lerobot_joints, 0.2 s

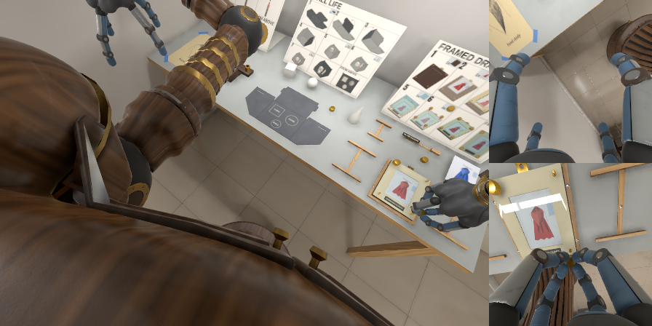R joints 83 92 -110 127 80 -72 -157, 481 -433 75, -1 1 -100, -93 -37 0, 17, tips 0 -17 178, 18 0 178, -1 20 179, -18 0 178. L joints -2 80 67 105 -86 -115 -11, 501 639 317, 0 0 -100, 0 -100 0, 195, tips 0 110 179, 110 0 179, 0 -110 179, -110 0 179. Torso joints 311. Base. Camera 91 27 733, 38 20 -90, 45 -89 0
{"right_j1.pos": 83.4, "right_j2.pos": 92.0, "right_j3.pos": -110.1, "right_j4.pos": 126.8, "right_j5.pos": 79.6, "right_j6.pos": -72.5, "right_j7.pos": -157.4, "right_grip.pos": 9, "right_thumb_x.pos": 0.0, "right_thumb_y.pos": -17.0, "right_thumb_z.pos": 178.5, "right_index_x.pos": 17.7, "right_index_y.pos": 0.0, "right_index_z.pos": 177.5, "right_middle_x.pos": -0.5, "right_middle_y.pos": 19.9, "right_middle_z.pos": 178.6, "right_ring_x.pos": -18.5, "right_ring_y.pos": 0.2, "right_ring_z.pos": 178.4, "left_j1.pos": -2.0, "left_j2.pos": 80.4, "left_j3.pos": 66.6, "left_j4.pos": 105.4, "left_j5.pos": -86.3, "left_j6.pos": -115.0, "left_j7.pos": -10.6, "left_grip.pos": 100, "left_thumb_x.pos": 0.0, "left_thumb_y.pos": 109.7, "left_thumb_z.pos": 178.9, "left_index_x.pos": 109.7, "left_index_y.pos": 0.0, "left_index_z.pos": 178.9, "left_middle_x.pos": 0.0, "left_middle_y.pos": -109.8, "left_middle_z.pos": 178.8, "left_ring_x.pos": -109.8, "left_ring_y.pos": 0.0, "left_ring_z.pos": 178.8, "t1.pos": 310.6, "forward.pos": 0.0, "left.pos": 0.0, "turn_left.pos": 0.0}

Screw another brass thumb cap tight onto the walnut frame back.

{"right_j1.pos": 83.1, "right_j2.pos": 91.8, "right_j3.pos": -110.6, "right_j4.pos": 126.6, "right_j5.pos": 78.8, "right_j6.pos": -72.4, "right_j7.pos": -157.1, "right_grip.pos": 1, "right_thumb_x.pos": 0.0, "right_thumb_y.pos": -5.4, "right_thumb_z.pos": 171.9, "right_index_x.pos": 3.8, "right_index_y.pos": 0.2, "right_index_z.pos": 169.6, "right_middle_x.pos": -2.2, "right_middle_y.pos": 1.9, "right_middle_z.pos": 168.6, "right_ring_x.pos": -1.5, "right_ring_y.pos": 0.0, "right_ring_z.pos": 168.5, "left_j1.pos": -2.0, "left_j2.pos": 80.4, "left_j3.pos": 66.6, "left_j4.pos": 105.4, "left_j5.pos": -86.3, "left_j6.pos": -115.0, "left_j7.pos": -10.6, "left_grip.pos": 100, "left_thumb_x.pos": 0.0, "left_thumb_y.pos": 109.7, "left_thumb_z.pos": 178.9, "left_index_x.pos": 109.7, "left_index_y.pos": 0.0, "left_index_z.pos": 178.9, "left_middle_x.pos": 0.0, "left_middle_y.pos": -109.8, "left_middle_z.pos": 178.8, "left_ring_x.pos": -109.8, "left_ring_y.pos": 0.0, "left_ring_z.pos": 178.8, "t1.pos": 310.6, "forward.pos": -0.1, "left.pos": 0.2, "turn_left.pos": 0.0}
